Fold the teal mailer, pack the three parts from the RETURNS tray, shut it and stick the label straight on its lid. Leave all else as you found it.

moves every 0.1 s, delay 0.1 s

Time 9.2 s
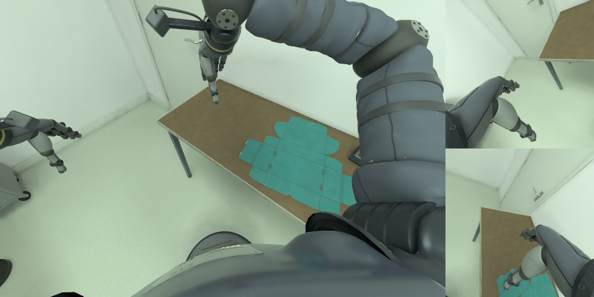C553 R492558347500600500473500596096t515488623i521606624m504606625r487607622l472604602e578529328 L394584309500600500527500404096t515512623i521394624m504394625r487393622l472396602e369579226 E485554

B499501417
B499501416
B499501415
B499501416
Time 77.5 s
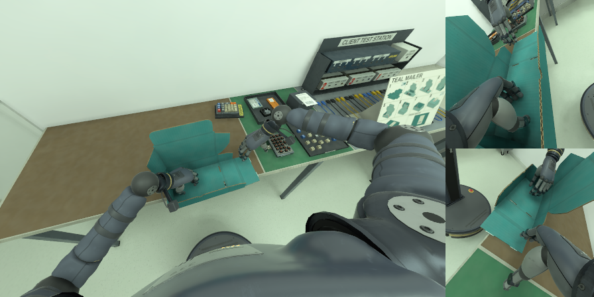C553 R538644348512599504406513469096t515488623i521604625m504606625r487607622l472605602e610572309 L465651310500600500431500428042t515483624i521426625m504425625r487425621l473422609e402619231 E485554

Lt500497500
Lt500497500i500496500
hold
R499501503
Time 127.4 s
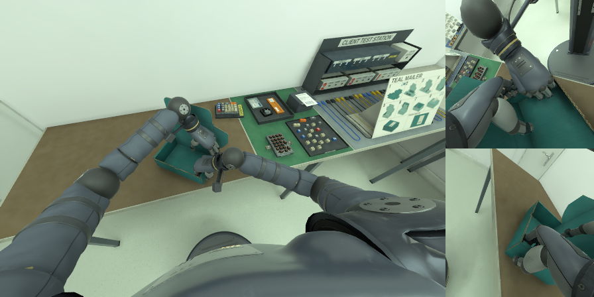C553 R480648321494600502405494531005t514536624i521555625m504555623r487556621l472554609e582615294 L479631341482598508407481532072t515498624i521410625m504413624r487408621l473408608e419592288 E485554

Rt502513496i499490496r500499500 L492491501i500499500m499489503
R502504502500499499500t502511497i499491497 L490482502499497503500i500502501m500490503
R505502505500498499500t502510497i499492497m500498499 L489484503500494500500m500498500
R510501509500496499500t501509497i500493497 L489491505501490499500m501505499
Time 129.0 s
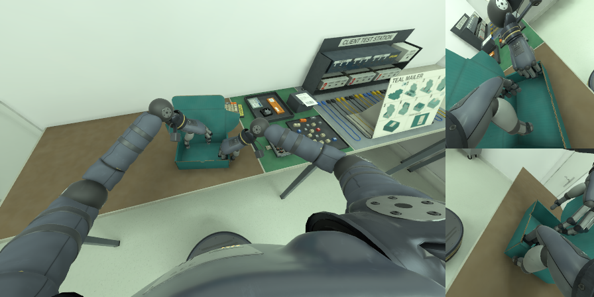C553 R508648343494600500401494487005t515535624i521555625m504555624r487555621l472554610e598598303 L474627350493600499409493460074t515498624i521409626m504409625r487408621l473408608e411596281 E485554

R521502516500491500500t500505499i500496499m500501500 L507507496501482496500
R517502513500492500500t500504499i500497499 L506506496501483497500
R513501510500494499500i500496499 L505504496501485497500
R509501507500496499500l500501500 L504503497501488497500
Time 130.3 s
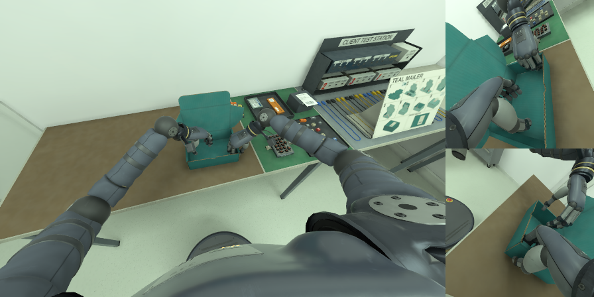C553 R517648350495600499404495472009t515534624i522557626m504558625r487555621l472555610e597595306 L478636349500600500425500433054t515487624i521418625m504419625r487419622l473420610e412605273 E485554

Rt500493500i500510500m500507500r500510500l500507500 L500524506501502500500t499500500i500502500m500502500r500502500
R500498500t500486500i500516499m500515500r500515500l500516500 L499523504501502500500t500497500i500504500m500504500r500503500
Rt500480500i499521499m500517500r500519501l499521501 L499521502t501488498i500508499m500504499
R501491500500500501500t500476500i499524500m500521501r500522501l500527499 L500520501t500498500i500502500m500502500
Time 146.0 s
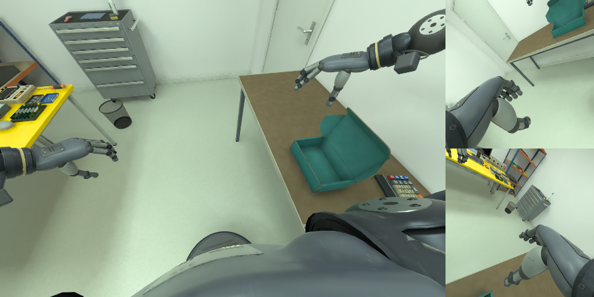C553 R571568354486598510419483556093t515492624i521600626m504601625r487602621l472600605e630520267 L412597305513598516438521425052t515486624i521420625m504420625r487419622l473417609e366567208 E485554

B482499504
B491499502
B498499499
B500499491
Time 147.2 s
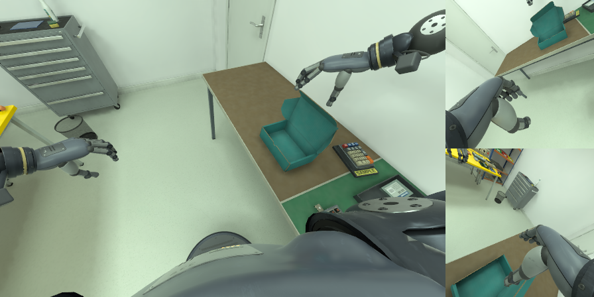C553 R572568354486599510419483556093t515492624i521600626m504601625r487602621l472600605e630520269 L412597305513598516438521425052t515486624i521420625m504420625r487419622l473417609e367567202 E485554

B499499420
B499499420
B499499421
B500499424
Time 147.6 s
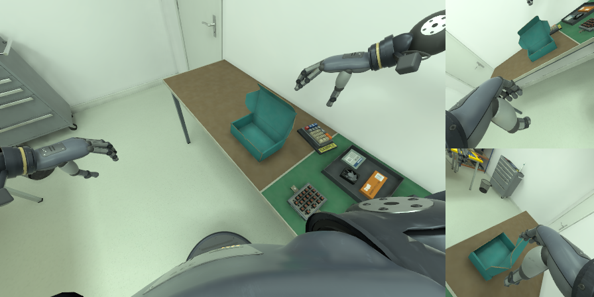C553 R572568354486598510419483556093t515492624i521600626m504601625r487602621l472600605e629520269 L412597305513598516438521425052t515486624i521420625m504420625r487419622l473417609e367567201 E485554

B499499429
B499499435
B499499443
B500499451
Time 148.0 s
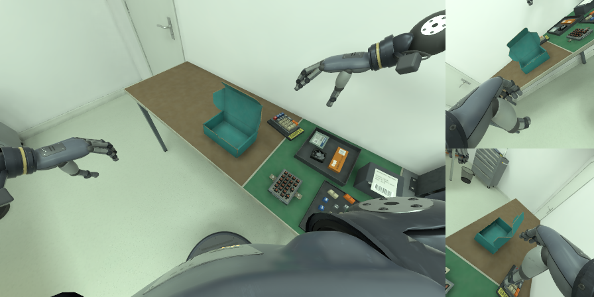C553 R572568354486598510419483556093t515492624i521600626m504601625r487602621l472600605e630520268 L412597305513598516438521425052t515486624i521420625m504420625r487419622l473417609e367567202 E485554

B499499462
R499500501 L499500500 B499499473
L499500499 B499499485
R498499500 L499500498
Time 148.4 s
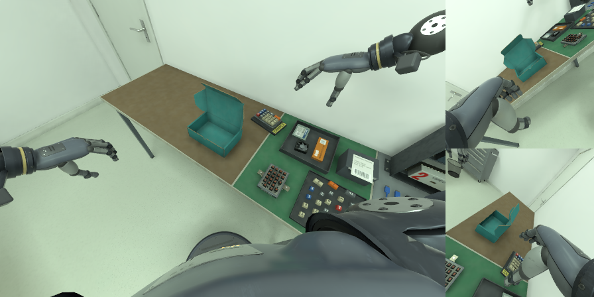C553 R572568354486598510419483556093t515492624i521600626m504601625r487602621l472600605e630520266 L412597305513598516438521425052t515486624i521420625m504420625r487419622l473417609e367567205 E485554

hold
hold
hold
hold
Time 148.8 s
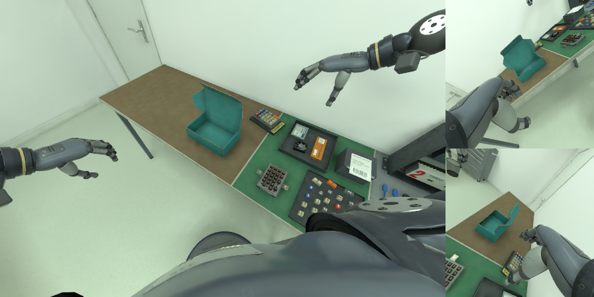C553 R572568354486598510419483556093t515492624i521600626m504601625r487602621l472600605e631520266 L412597305513598516438521425052t515486624i521420625m504420625r487419622l473417609e367567205 E485554

R510521504499499499500 B500500500
R520542508498497497500
R524553510498496497500e505524513
R525553510498497497500e503523514
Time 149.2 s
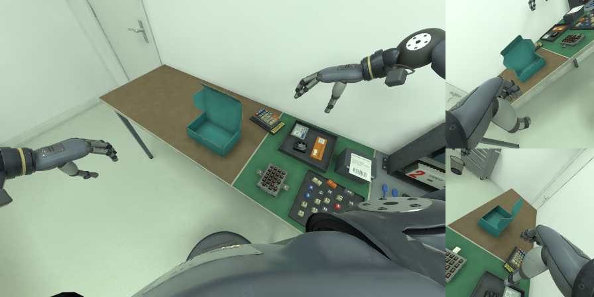C553 R576576356487599508418485555093t515492624i521600626m504601625r487602621l472600605e632525268 L412597305513598516438521425052t515486624i521420625m504420625r487419622l473417609e367567206 E485554

R524552509498497496500e503526513
R523550508498497496500e502530515
R523551509498496496500
R523551510499497497500
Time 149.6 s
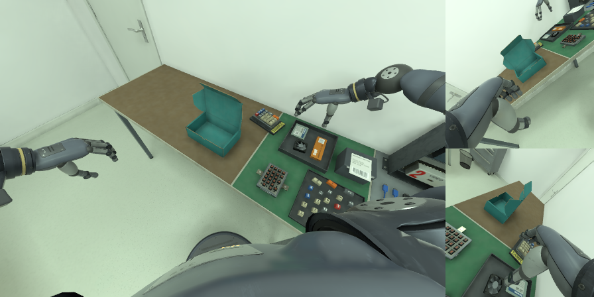C553 R586599360492600505414490551093t515492624i521600626m504601625r487602621l472600605e633536274 L412597305513598516438521425052t515486624i521420625m504420625r487419622l473417609e367567205 E485554

R524551510499497497500
R523551509498497496500
R519549507498497497500
R514544506499498497500
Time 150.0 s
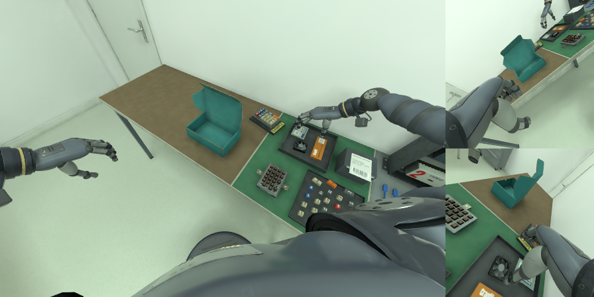C553 R597623364496600501411496546093t515492624i521600626m504601625r487602621l472600605e632554279 L412597305513598516438521425052t515486624i521420625m504420625r487419622l473417609e367567205 E485554

R508527503
hold
hold
hold
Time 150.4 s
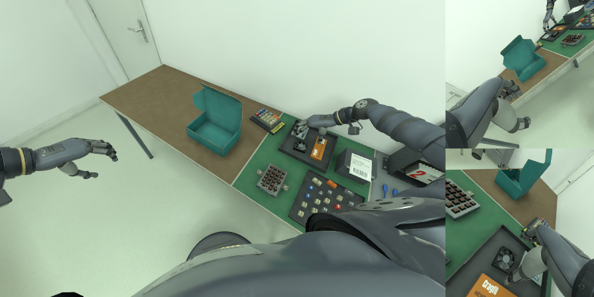C553 R600633365498600501411498545093t515492624i521600626m504601625r487602621l472600605e630564282 L412597305513598516438521425052t515486624i521420625m504420625r487419622l473417609e367567205 E485554

R500500500
hold
R500508500t500505500i500499499m500495500r500495500l500496502
R500521500
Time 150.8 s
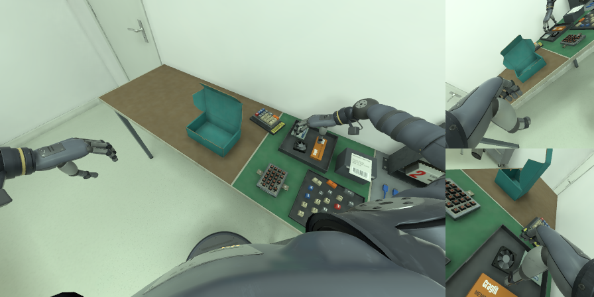C553 R600633365499600501411498545093t515493624i521600626m504601625r487602621l472600605e630564282 L412597305513598516438521425052t515486624i521420625m504420625r487419622l473417609e367567205 E485554

R501531499i500500499m500495500r500495500l500496502
R500532500t500504500m500495500r500495500l500496502
R500528500500501500500t500504500m500495500r500495500l500496502
R500522500t500505500i500506498m500495500r500495500l500496502
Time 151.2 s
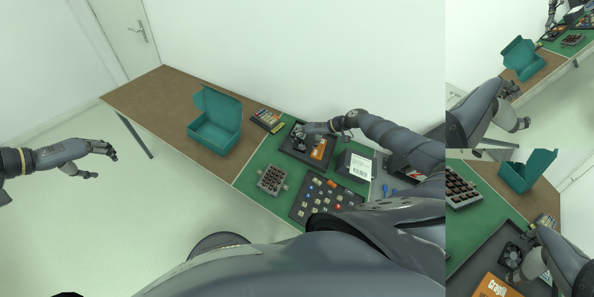C553 R600645365498600501411498545081t515499625i521595627m504594625r487595621l472594607e628571283 L412597305513598516438521425052t515486624i521420625m504420625r487419622l473417609e367567205 E485554

R500515500t500504500i500509498m500495500r500494500l500496501
R500507500t500504500m500495500r500495500l500495501
Rt500504500m500495500r500495500l500494500
Rt499504500m500495500r500495500l500494500
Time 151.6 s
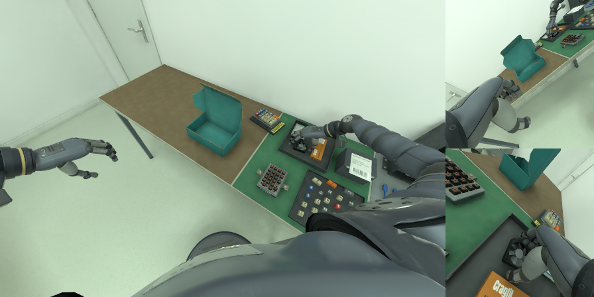C553 R600650365498600501411498546076t515503624i521601626m504588625r487588621l472588609e626575284 L412597305513598516438521425052t515486624i521420625m504420625r487419622l473417609e367567205 E485554

Rt500505500m500495500r500495500l500495500
Rm500495500r500495500l500495500
Rt500505500m500495500r500495500l500495500
Rt500505500m500495500r500495500l500495500
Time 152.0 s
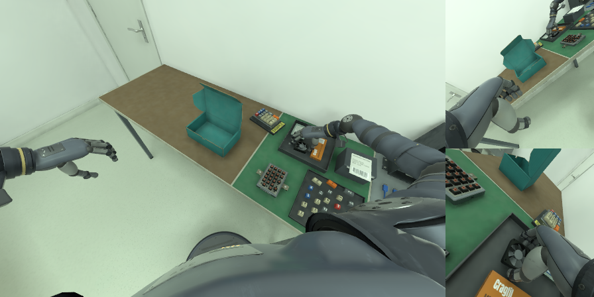C553 R600650365499600501411499546071t515507624i521602625m504582625r487582621l473580609e626575284 L412597305513598516438521425052t515486624i521420625m504420625r487419622l473417609e367567205 E485554

Rt500505500m500495500r500495500l500495500
Rt500503500i500501500m499500500r500507500l500506501
Rt500509500i500498501m500499500l500512500
R500500500t500504500i500499501r500503500l500504500
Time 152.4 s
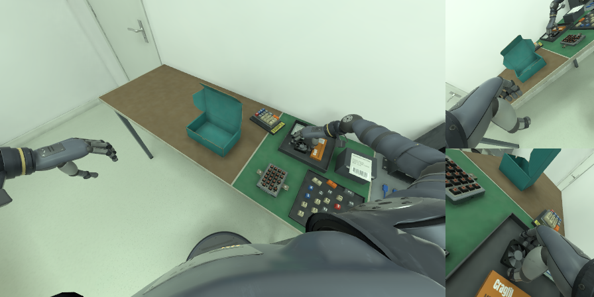C553 R600650365499600501411499546069t515508624i521603625m504580626r487582622l472581610e626575284 L412597305513598516438521425052t515486624i521420625m504420625r487419622l473417609e367567205 E485554

R501500499t500499500i500499500m501499500r500495500l500494499
R502500499t500496500i500503499m501500500r500495500l500495500
R503499499t500495500m500502500r500499500l500498499
Rt500496500r500502500l500501500
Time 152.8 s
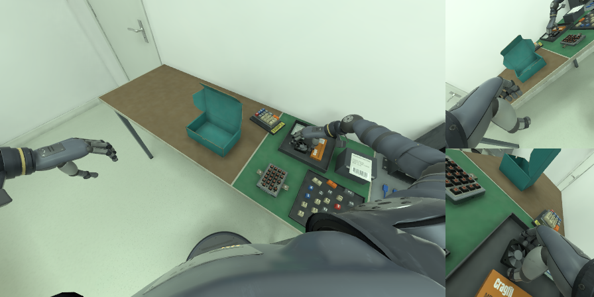C553 R601650365499600501411498546070t515507624i521603625m505581626r487581622l472580609e627575283 L412597305513598516438521425052t515486624i521420625m504420625r487419622l473417609e367567205 E485554

Ri500499501
Rt500496500i500497501m500508500r500509500l500508500
Ri500495501m500510500r500510500l500509500
Ri500495500r500509500l500510499
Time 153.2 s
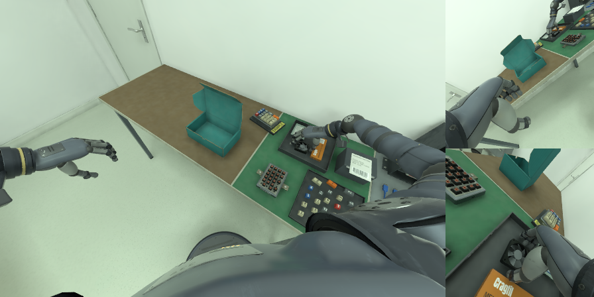C553 R601650365498600501411498546076t515503624i521601626m504587626r487587622l472585609e627574283 L412597305513598516438521425052t515486624i521420625m504420625r487419622l473417609e367567205 E485554

Ri500499500
Rt500495500i500502499m500506500r500506500l500507497
R499494500t500487499i501511497m500513500r500512500l500512495
R498487501i501512497m500513500r500510500
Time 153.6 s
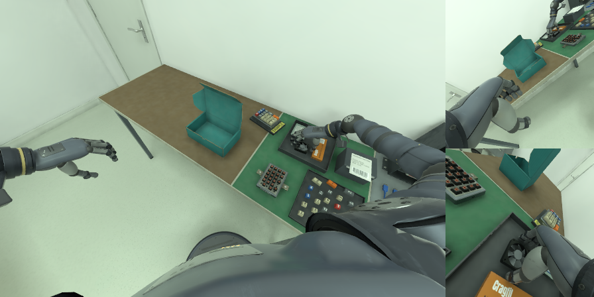C553 R601650365498600501411498546081t515498625i520594627m504595626r487596622l473593608e627574283 L412597305513598516438521425052t515486624i521420625m504420625r487419622l473417609e367567205 E485554

R499486501t500492498r500508500l499509495
R499491500m500503499r500504500l499505497
R500496499
R501497499t500499500
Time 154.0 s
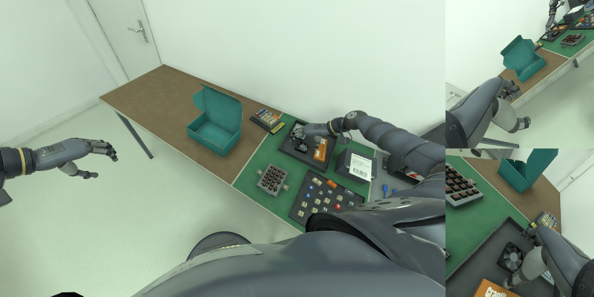C553 R601645365499600501411498546096t515488623i521606624m504606625r487606622l473601604e628572283 L412597305513598516438521425052t515486624i521420625m504420625r487419622l473417609e367567205 E485554

hold
hold
R500499500
hold
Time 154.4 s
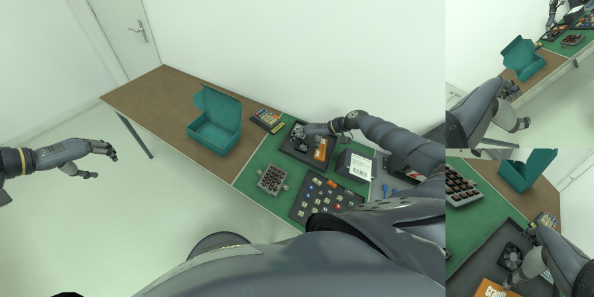C553 R601645365498600501411498546096t515487623i521606624m504606625r487607622l473601604e628571282 L412597305513598516438521425052t515486624i521420625m504420625r487419622l473417609e367567205 E485554

hold
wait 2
R500501501
hold
hold
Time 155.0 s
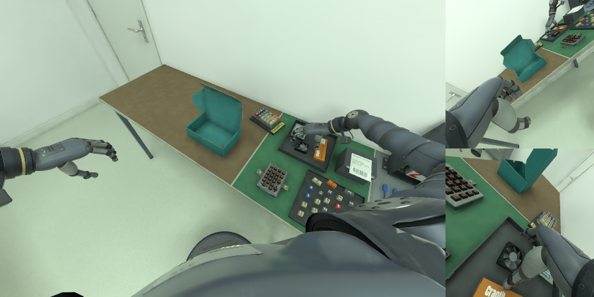C553 R601645365498600501411498546096t515487623i521606624m504606625r487607622l473601604e628571283 L412597305513598516438521425052t515486624i521420625m504420625r487419622l473417609e367567205 E485554

hold
R501500499t500505501i500491501m500494500r500495500l500495503
R501501498500501500500
R501501497500502500500t500505501m500494500
R501502497500502500500t500507500i500495500m500494500r500496500l500497501
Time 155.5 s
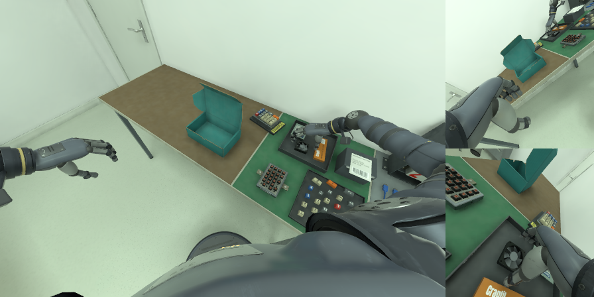C553 R601645365498600501412498547092t515492624i521597625m504601625r487602622l473596606e628571282 L412597305513598516438521425052t515486624i521420625m504420625r487419622l473417609e367567205 E485554

R501502498500502500500i500494500m500494500r500496500
R501502498500502500500t500506500i500494500m500494500r500496500l500498501
R500505499t500506500i500495500m500495500r500496500l500491502
R500508500t500507500i500494500m500495500r500496500l500489502
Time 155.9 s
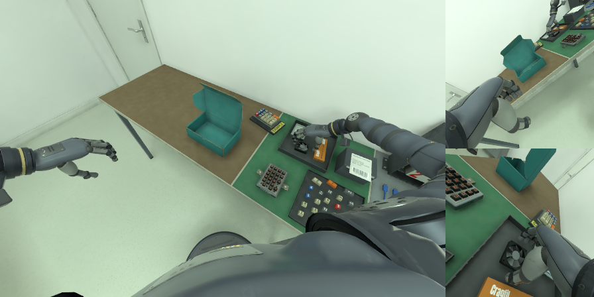C553 R602646364499600501413498549078t515499624i521591625m504594625r487598622l473594607e629570281 L412597305513598516438521425052t515486624i521420625m504420625r487419622l473417609e367567205 E485554

R500511500t500506500i500494500m500495500r500496500l500492501
R500510500t500506500i500495500m500495500r500496500l500495500
R500506500t500506500i500495500m500495500r500496500l500495500
Rt500506500i500495500m500495500r500496500l500495500
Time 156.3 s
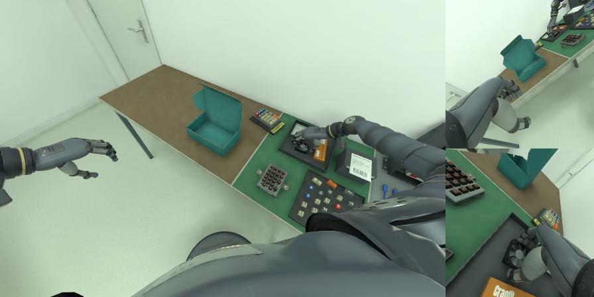C553 R601650364498600501413498549066t515506624i521585625m504589625r487593622l473583609e628573282 L412597305513598516438521425052t515486624i521420625m504420625r487419622l473417609e367567205 E485554

Rt500505500i500495500m500495500r500496500l500495500
Rt499500500i500499500m500495500r500496500l500495500
Rm500495500r500495500l500495500
Rm500495500r500495500l500495500
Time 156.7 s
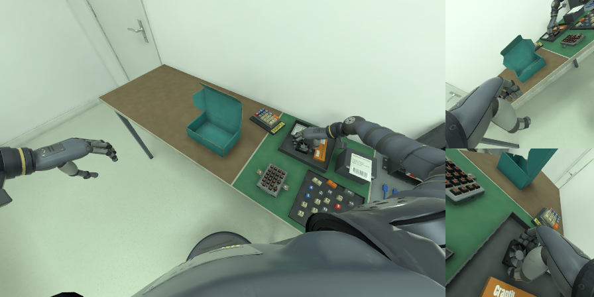C553 R602650364499600501413498549058t515509624i521582625m504582625r487588622l473576609e628573282 L412597305513598516438521425052t515486624i521420625m504420625r487419622l473417609e367567205 E485554

Rt501507500i500497500m499500500r500490500l500504500
Rt501513500i500495500m499500500
R500499500t501518499i500493500m500499500
R500494500m501497500r500498499
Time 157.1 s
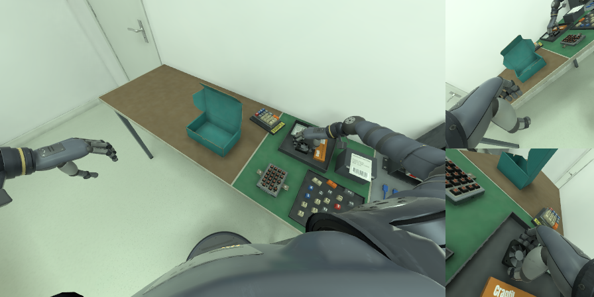C553 R602650364499600501413498549056t516510624i521581625m503582625r487581622l473578609e628573282 L412597305513598516438521425052t515486624i521420625m504420625r487419622l473417609e367567205 E485554

R499486500i500491499m501496499l500499500
R498465499t499515498m500495499
R492449497r501498500
R474454492
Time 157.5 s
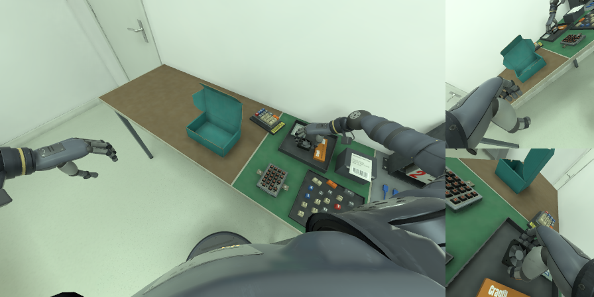C553 R601640363499600501413498549055t516511624i521581625m504581625r487581621l473578609e629568281 L412597304513598516438521425052t515486624i521420625m504420625r487419622l473417609e367567205 E485554

R454471487499500501500
R443488484498500501500
R440497484498500500500
R438500484
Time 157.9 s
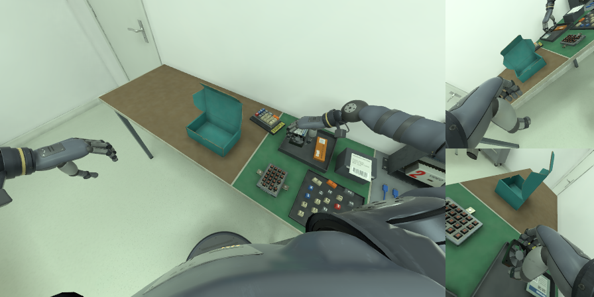C553 R582630358499600499413499549055t515511624i521581625m504581625r488582622l473578609e632556279 L412597305513598516438521425052t515486624i521420625m504420625r487419622l473417609e367567205 E485554

R437500484499500501500e494519509
R437500483498500501500e491525512
R438500483e487532514
R438501483498500501500
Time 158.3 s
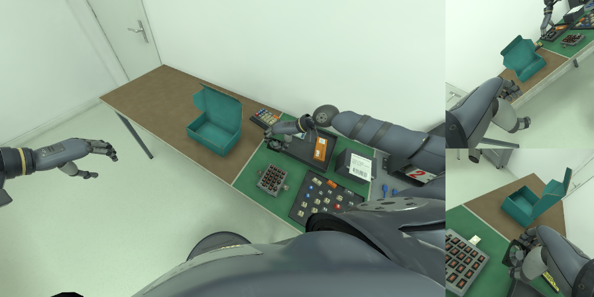C553 R555630351498600497413500549055t515511624i521581625m504581625r488582622l473578609e629565283 L412597305513598516438521425052t515486624i521420625m504420625r487419622l473417609e367567205 E485554

R438500484499501501500
R437498488499505501500
R438497493500510500500
R442494504501518500500
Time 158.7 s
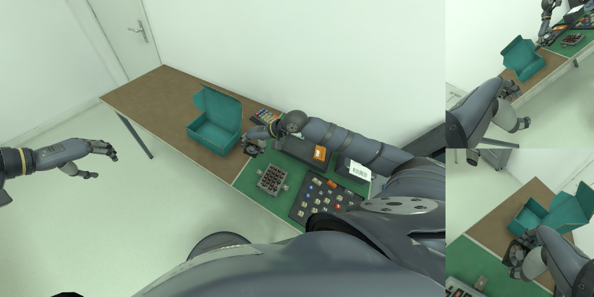C553 R532630345498600496414500551055t515511624i521581625m504581625r488582622l473578609e620582290 L412597305513598516438521425052t515486624i521420625m504420625r487419622l473417609e367567205 E485554

R448491515502526499500
R458489524502531499500
R466489528503533499500
R470490530503533499500
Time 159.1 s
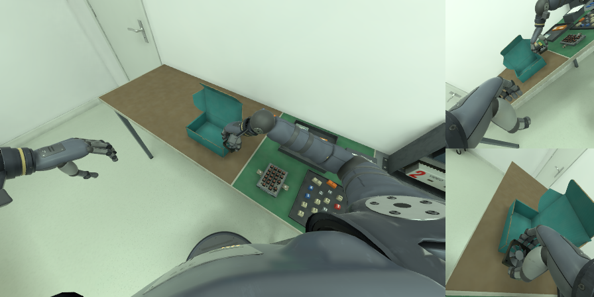C553 R510626350498600498436500577055t515511624i521581625m504581625r488582622l473578609e599597302 L412597305513598516438521425052t515486624i521420625m504420625r487419622l473417609e367567205 E485554

R470491531503533499500
R467496538502532499500
R463502544501530499500
R461508547500526499500
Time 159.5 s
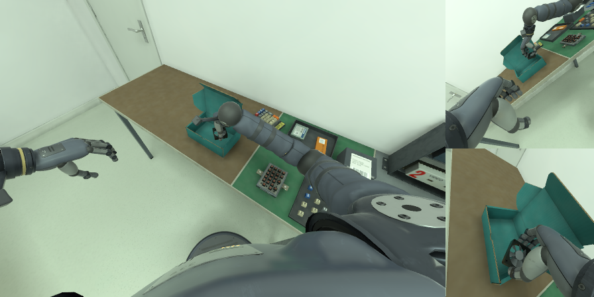C553 R494623366499600503484497599055t515511624i521581625m504581625r488582622l473578609e573603311 L412597305513598516438521425052t515486624i521420625m504420625r487419622l473417609e367567205 E485554

R462513548500523500500
R466520545500520500500e441482511
R471528539500517500500
R483540527500511500500
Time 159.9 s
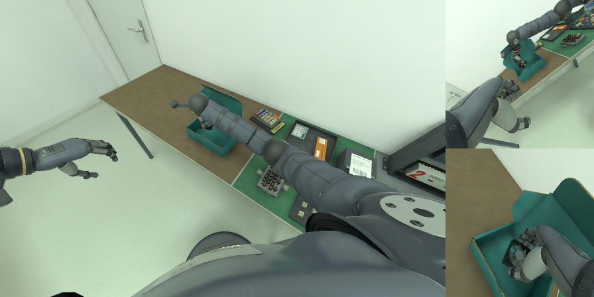C553 R480628383500600502514498599055t515511624i521581625m504581625r488582622l473578609e545598318 L412597305513598516438521425052t515486624i521420625m504420625r487419622l473417609e367567205 E485554

R495551513500505500500
R503549504
R504538501
R503522500
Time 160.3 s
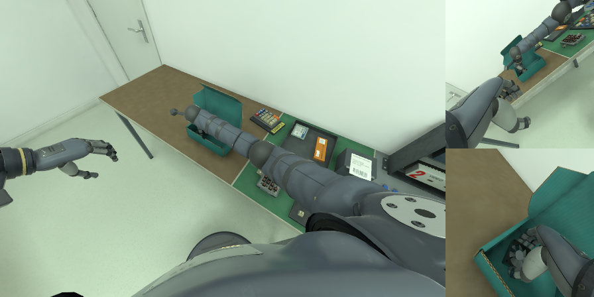C553 R475647390501600501524499597055t515511624i521581625m504581625r488582622l473578609e534598315 L412597305513598516438521425052t515486624i521420625m504420625r487419622l473417609e367567205 E485554

R501509500
hold
hold
Rt500513499i499493499m501497499r499498500
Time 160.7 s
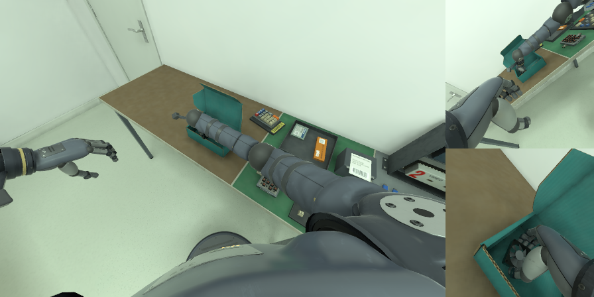C553 R475651390500600502524498597055t515511624i521581625m504581625r488582622l473578609e533599315 L412597305513598516438521425052t515486624i521420625m504420625r487419622l473417609e367567205 E485554

Rt500506500i500497500m500499500r500499500
Rt500499500i500501500m500501500r500501500l500501500
Rt500498500i500502500m500502500r501502500l500502500
Rt500497500i500503500m500503500r500503500l500504500
Rt500496500i500504500m500504500r500504500l500505500
Rt500489500i500510500m500510500r500510500l500512499
Rt500485499i500512500m500511500r500511500l500513498
Rt500485499r500509500
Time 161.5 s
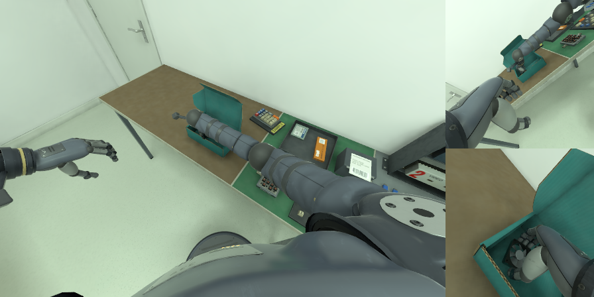C553 R475651390500600502524498597066t515507624i521587625m504587625r488588622l473585609e533599315 L412597305513598516438521425052t515486624i521420625m504420625r487419622l473417609e367567205 E485554

Rt500490499l500505498
R500499500t500500501m500503500l500503499
R500479500t500505501m500503500
R500453499m500501500e509490510
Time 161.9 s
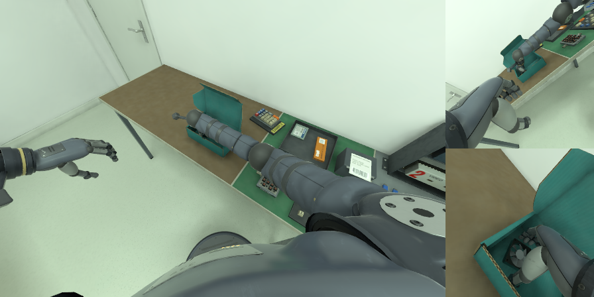C553 R475651390500600502524498597089t515492623i521596625m504595625r488596622l473595607e533599314 L412597305513598516438521425052t515486624i521420625m504420625r487419622l473417609e367567205 E485554

R505442491500496500500e520493511
R514447480500492500500e532501507
R526463466500486500500e548511499
R535478456501480499500e561517491
